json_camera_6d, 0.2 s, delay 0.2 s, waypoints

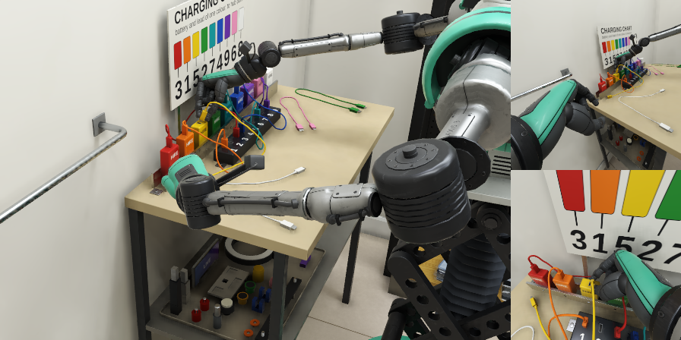R -133 -141 1509, -36 93 -3, -88 -33 35, 0, tips 6 34 124, 18 52 125, 7 45 62, -10 43 56, -22 41 50. L -89 35 1099, 17 38 91, 52 75 -41, 15, tips 15 -26 124, 15 -68 125, 6 -43 74, -10 -40 66, -21 -39 59. Base. Camera 744, 4 -87 -50
{"right": {"position": [-0.133, -0.141, 1.509], "rotation": [-0.312, -0.154, -0.938, -0.880, -0.326, 0.346], "gripper": 0.000, "thumb": [0.006, 0.034, 0.124], "index": [0.018, 0.052, 0.125], "middle": [0.007, 0.045, 0.062], "ring": [-0.010, 0.043, 0.056], "little": [-0.022, 0.041, 0.050]}, "left": {"position": [-0.089, 0.035, 1.099], "rotation": [0.838, -0.541, 0.074, 0.519, 0.748, -0.413], "gripper": 0.015, "thumb": [0.015, -0.026, 0.124], "index": [0.015, -0.068, 0.125], "middle": [0.006, -0.043, 0.074], "ring": [-0.010, -0.040, 0.066], "little": [-0.021, -0.039, 0.059]}, "base": [0.000, 0.000, 0.000]}

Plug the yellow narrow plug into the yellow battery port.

{"right": {"position": [-0.133, -0.133, 1.512], "rotation": [-0.320, -0.155, -0.935, -0.877, -0.325, 0.354], "gripper": 0.000, "thumb": [0.017, 0.064, 0.113], "index": [0.021, 0.026, 0.112], "middle": [0.007, 0.045, 0.063], "ring": [-0.010, 0.043, 0.056], "little": [-0.021, 0.041, 0.051]}, "left": {"position": [-0.090, 0.035, 1.100], "rotation": [0.838, -0.541, 0.077, 0.520, 0.747, -0.416], "gripper": 0.016, "thumb": [0.015, -0.026, 0.124], "index": [0.015, -0.068, 0.126], "middle": [0.006, -0.043, 0.074], "ring": [-0.010, -0.040, 0.066], "little": [-0.021, -0.040, 0.058]}, "base": [0.000, 0.000, 0.000]}
